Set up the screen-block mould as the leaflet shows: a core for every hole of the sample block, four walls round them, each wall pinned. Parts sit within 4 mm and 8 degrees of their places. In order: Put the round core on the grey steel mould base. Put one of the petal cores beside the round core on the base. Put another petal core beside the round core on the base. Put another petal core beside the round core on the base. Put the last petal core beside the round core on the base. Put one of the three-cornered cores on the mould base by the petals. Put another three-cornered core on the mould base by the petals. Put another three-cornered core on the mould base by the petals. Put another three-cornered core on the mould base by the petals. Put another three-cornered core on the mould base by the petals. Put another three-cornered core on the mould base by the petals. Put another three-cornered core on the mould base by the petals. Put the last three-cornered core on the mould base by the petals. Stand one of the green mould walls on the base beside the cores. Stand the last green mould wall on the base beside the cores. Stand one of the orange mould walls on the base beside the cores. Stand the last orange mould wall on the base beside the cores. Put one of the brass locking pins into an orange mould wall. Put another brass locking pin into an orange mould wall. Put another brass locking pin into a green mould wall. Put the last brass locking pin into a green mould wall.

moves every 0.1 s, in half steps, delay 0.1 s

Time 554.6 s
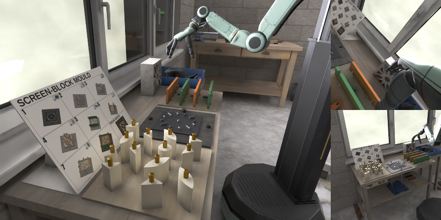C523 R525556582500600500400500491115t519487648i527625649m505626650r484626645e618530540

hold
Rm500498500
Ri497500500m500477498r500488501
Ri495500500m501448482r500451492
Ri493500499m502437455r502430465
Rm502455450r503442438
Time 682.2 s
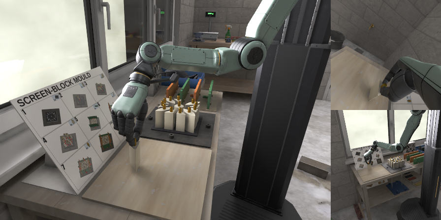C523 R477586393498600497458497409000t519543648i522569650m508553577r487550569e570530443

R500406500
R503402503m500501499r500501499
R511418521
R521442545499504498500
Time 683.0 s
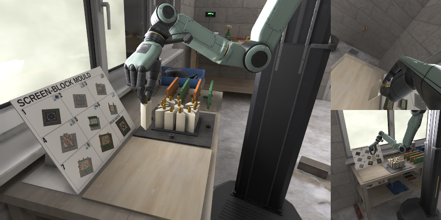C523 R487559412497600496445495416000t519543648i522569650m508554576r487551567e578534449

R561502622499538498500
R559502623501538497500
R559502623502538499500
R559502623502538499500
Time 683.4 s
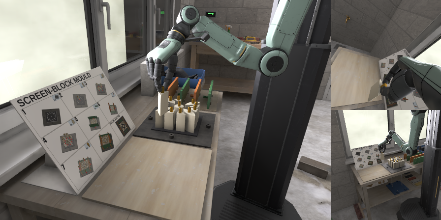C523 R499559439496600496424494435000t519543648i522569650m508554576r487551567e597538454

R560502620502536499500
R560500620502536499500
R557502619502536499500
R556502615501534497500
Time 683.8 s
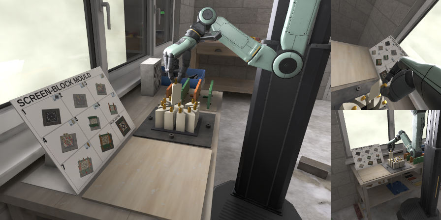C523 R513559465494600497409493459000t519543648i522569650m508554576r487551567e612540453

R553506610503524497500
R548510601504514498500
R538522579
R526532556
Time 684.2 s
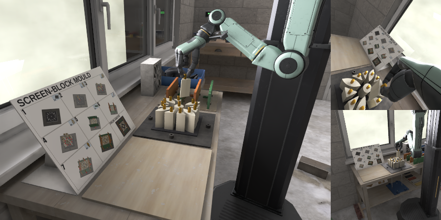C523 R524560488493600498404493473000t519543648i522569650m508554576r487551567e615540451

R515532530
R505524513
R502514504
hold
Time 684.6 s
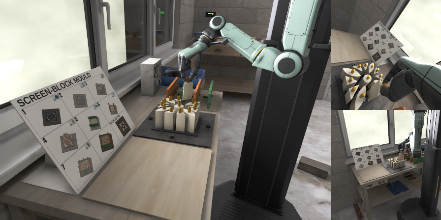C523 R526567494494600498404494473000t519543648i522569650m508554576r487551567e615540451

hold
Rt504516495
hold
R500506500
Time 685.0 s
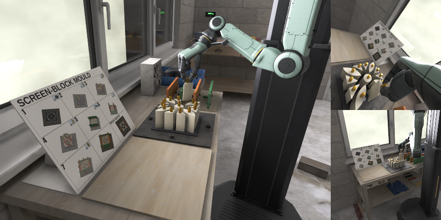C523 R526567494494600499404494473000t520543648i522569650m508554576r487551567e615540450

R500518500499502498500
R502534499499504498500
R502550499499504498500
R500556500
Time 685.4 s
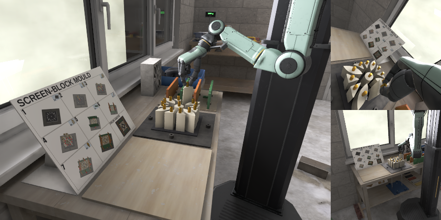C523 R527573494495600498403495475000t520543648i522569650m508554576r487551567e616540450

R500552500502502499500
R500542500
R502532499
R502524499
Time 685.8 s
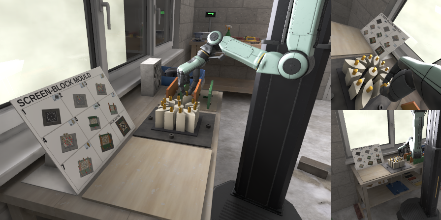C523 R527583494496600499403496476000t520543648i522569650m508554576r487551567e618539448

R500520500
R500516500
R500512500
R500508500
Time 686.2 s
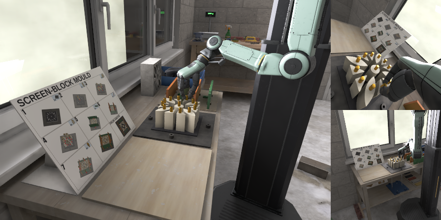C523 R527588494496600499403496476000t520543648i522569650m508554576r487551567e618539447

R500502500
Rt502516494
hold
R500500500t501513496i502487496
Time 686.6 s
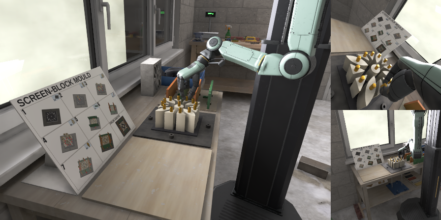C523 R527588494496600499403496476000t520543648i522569650m508554576r487551567e619539447

Rt501505499i501495499
R500502500t500499500i500500499
Ri500501500
Rt501500500
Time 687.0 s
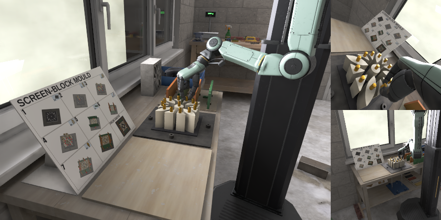C523 R527589494496600499403496476002t520541648i522570650m508554576r487551567e619539447

Rt501499500i500501500
Rt501498500i500502499
Rt500496500i499504499
Rt500497500
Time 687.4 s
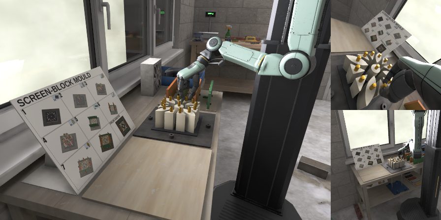C523 R527589494496600499403496476005t520539648i522572649m508554576r487551567e619539447

Ri499503501m500499505r500498505
R500490500t500499500r500498506e500490500
R500474500m500499509r500499506e500474500
R500460500t499499500i500501500m500500505r500499507e500462500
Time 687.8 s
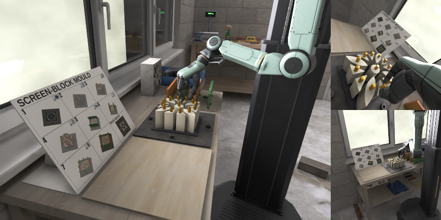C523 R527587494496600499403496476009t520537648i521576650m508553580r487549572e619539447

R500454500m500502505r500499506e500458500
R500454500m500500503e500458500
R500464500m500500503r500500502e500460500
R500480500e500472500
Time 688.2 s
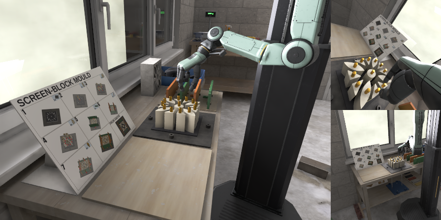C523 R527577494496600499403496476010t519536648i521577650m508553587r487548579e618530447

Rm500500502
hold
Rm500499502
hold
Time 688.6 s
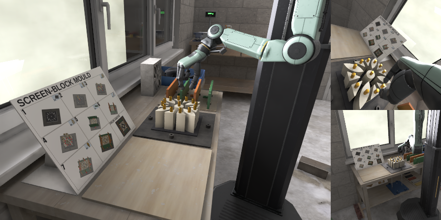C523 R527576494496600499403496476010t519536648i521577650m508553589r487548579e618526447

hold
Rt500498501i500503501m500500501
Rt500487503i500516503m499502515
Rt500470503i502527503m498514539
Rt500461499i506532500m496553554
Rt501468497i506532496m501568541
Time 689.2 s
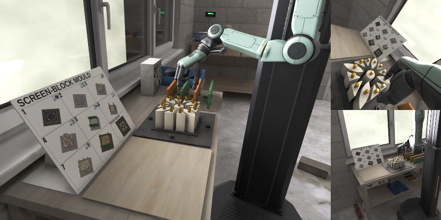C523 R527576494496600499403496476046t519515652i522600654m506559621r487548579e618526447

Rt500479496i508520496m502554517
Rm503524501
Rm501508499
Rt500499500i500498501m501500500
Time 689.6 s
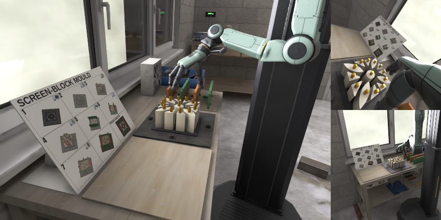C523 R527576494496600499403496476115t519487648i531625649m508623650r487548579e618526447

R498500494t500504501i500495501m500495500
R492502486500502500500t500505501i500495500
R482502468501506497500t500508501i500494500m500493500
R474502450500510496500t500509501i500493500m500492500
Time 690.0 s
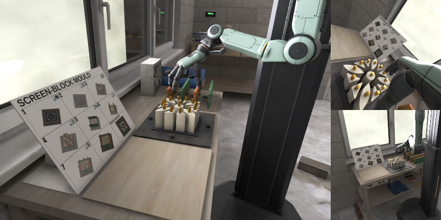C523 R525576492496600499403496477109t519491648i531619650m508619650r487548579e619526447

R470504435500514496500t500509500i500491500m500490500
R468506425502516495500i500490500m500490500
R472504429500514496500t500504498i500489500m500490500
R479502440498510496500t500503499i500489500m500489500
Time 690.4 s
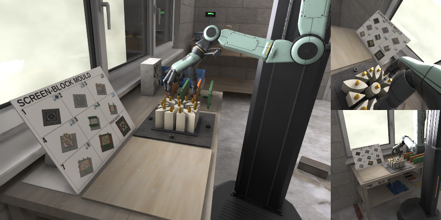C523 R519577477501600500401501488086t519502649i531607650m508607650r487548579e623526447

R487502455499508498500t500507500i500489500m500489500
R493502473t500509500i500490500m500489500
R496500486500502500500t500511500i500490500m500489500
Rt500510500i500490500m500489500
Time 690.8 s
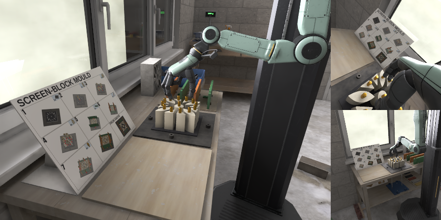C523 R516578469503600500400503493064t519510649i531593650m508593650r487548579e625526448

R500500500t500511500i500489500m500490500
Rt500511500i500489500m500495500
Rt500511500i500494500m500495500
Rt500511500i500496500m500496500 B498500498
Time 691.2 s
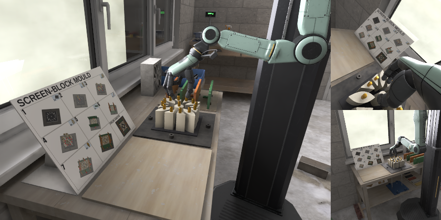C523 R516578469503600500400503493038t519523649i531580650m508582650r487548579e625526449

Rt500501500m500499500 B490500494
Rt500504499i500496499m500496499r500500499 B480500487
Rt500502500i500500499m500499500r500500501 B470501481
Ri500501500m501500500r500500501 B461501475
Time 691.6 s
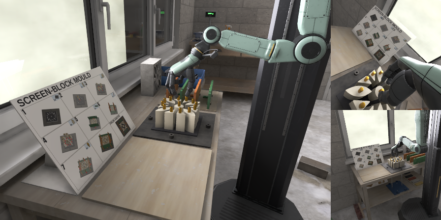C523 R519578476504600500400504496027t519530649i531576650m508578649r487549579e627526452

Rt500506499i500499500m500498500r500500499 B453501472
Rt500502500i500501500m500500501r499500500 B448501467
Rt500503500i500499500m500499500r499500500 B444502463
Rt500500501i500501500m500501500r500500501 B442502461
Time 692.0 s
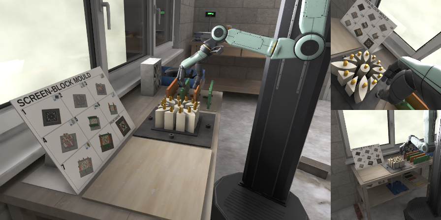C523 R533578504503600500400503506023t520534648i531577650m508577650r486548579e637526468

B442502462
B444502463
B448502466
R499500498 B454501470
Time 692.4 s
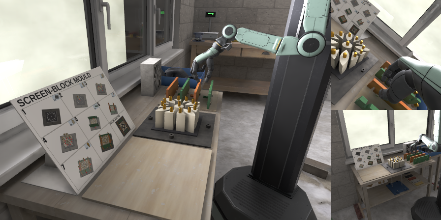C523 R552577535503600499402503517024t520535649i531577650m508578650r486548580e652526487

B462501475
B470501479
B480501486
B490500495
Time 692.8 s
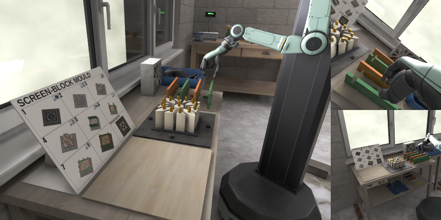C523 R567577553503600499403503525024t519535649i531577650m508578650r486548580e663526499

R496500495
hold
hold
hold
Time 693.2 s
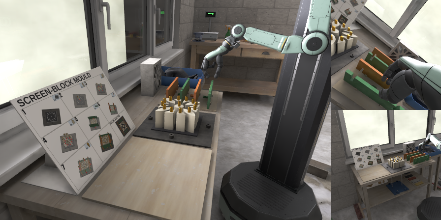C523 R567577554503600499403503525024t520535649i531577650m508578650r486548580e665526501

hold
hold
hold
R499510498
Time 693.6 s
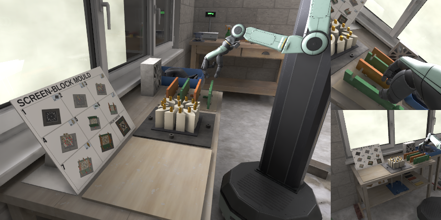C523 R567577554503600499403503525024t520535649i531577650m508578650r486548580e665526501

R500522500
R503538501
R503552501
R502556499
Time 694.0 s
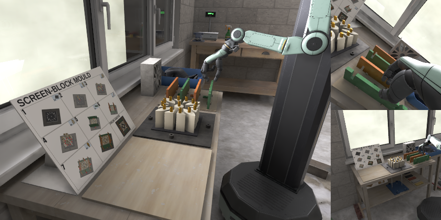C523 R568584554503600499403503525024t520535649i531577650m508578650r486548580e665526500

R500548500t500504499m500498500
R500534500t500507499i500496500m500495500
R502520499m500495500
R502508499t500504500i500496500m500495500
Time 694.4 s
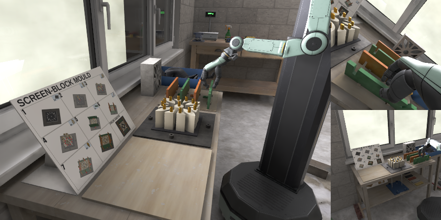C523 R568593554503600499403503525016t520539648i531575650m508574650r486548580e665526501

Rt500503500i500496500m500495500
R500500500t500503500i500496500m500495500
Rt500499500i500496500m500499500
Ri500496500
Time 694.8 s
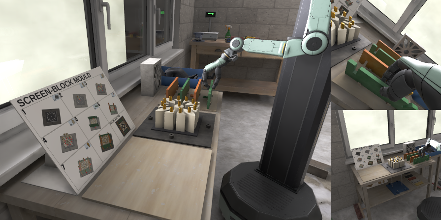C523 R568594554503600499403503525010t520541649i531570650m508570650r486548580e665526500

Rt500504499i500499500m500497499
Rt501514496i499496498m499493497r500500497
R500498500t502522493i498493497m499490496r500500496
R500490500t502523491i498490496m499489494
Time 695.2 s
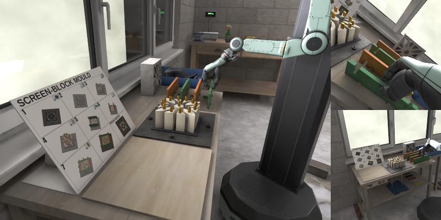C523 R568594554503600499403503525008t520542648i531569650m508569650r486549578e665526500

R500478500t502522492m499488494r500500497
R500460500r500500497
R500440500r500500497
R500426500r500501497
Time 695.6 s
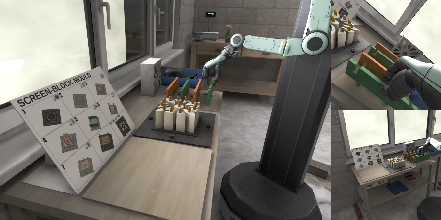C523 R568587554503600499403503525006t520543648i530569650m508569650r486549574e665526500

R500424500r500501497
R498432501
R498446501r500501497
R500464500499500498500
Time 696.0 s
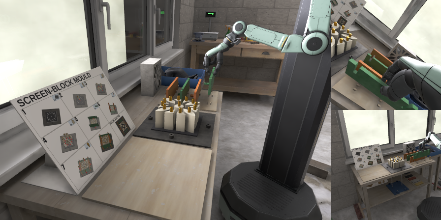C523 R568572554503600499403503525006t520543648i530569650m508569650r486550571e665526500

R500478500
Rr500501498
hold
hold
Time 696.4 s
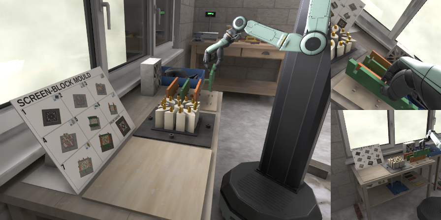C523 R568568554503600499403504525006t520543648i530569650m508569650r486551568e664526501

R491498495
R483496490500498500500
R468494481500496500500
R451492471501494502500
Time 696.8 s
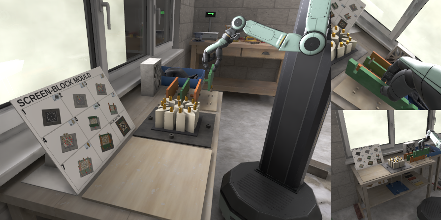C523 R565568553504600499403504524006t520543648i530569650m508569650r486551567e663526502

R432490462501492502500
R419488454499490503500
R413488448499488503500
R408490443499490503500
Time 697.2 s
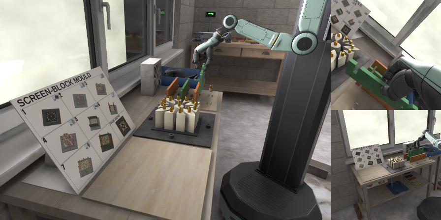C523 R549566544503600500402503518006t520543648i530569650m508569650r486551567e656527508

R411490438499492503500
R413488433499494503500
R417490429
R420492425498502505500
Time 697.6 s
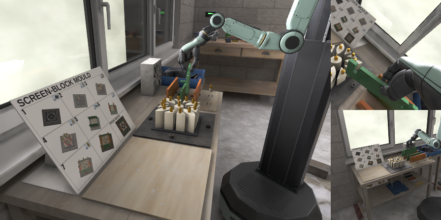C523 R530564530502600500401502512006t520543648i530569650m508569650r486551567e642526512

R423492422498504505500
R424494419499508503500
R426496418499510503500
R428500418499510503500
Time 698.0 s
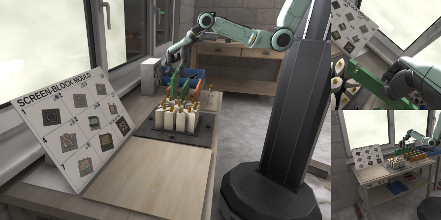C523 R512563512501600499401501517006t520543648i530569650m508569650r486551567e628523510

R431504419501510502500
R433508420500510500500
R443512428
R454514437499502503500
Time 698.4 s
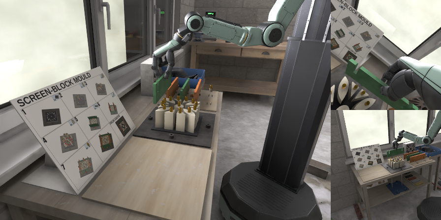C523 R497565495501600499403501524006t520543648i530569650m508569650r486551567e614518504

R467520453
R479526466
R490538482
R498550496
